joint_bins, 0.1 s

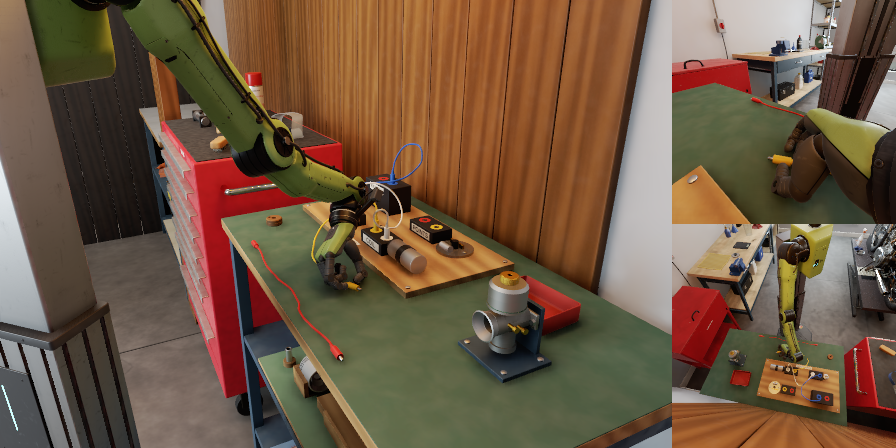R joints 19 19 41 -110 -158, 279 -415 3, -29 -48 -83, -90 44 6, 10, tips 17 29 106, 18 65 108, 6 43 74, -10 40 66. Torso joints 903. Base. Camera -583 -719 518, 86 33 -38, 35 -94 -3

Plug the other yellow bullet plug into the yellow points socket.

123 128 136 129 126 16 128 129 128 128 128 128 128 128 128 128 128 128 128 128 128 128
